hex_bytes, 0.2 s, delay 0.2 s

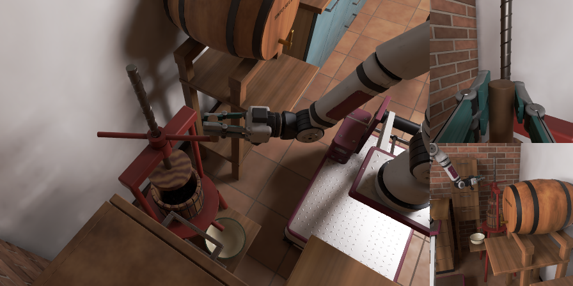R -45 621 462, -100 -8 3, 3 0 100, 25. Camera 1785, -5 84 54, 100 6 0

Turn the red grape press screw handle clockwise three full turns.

7E56139137788167EED5E
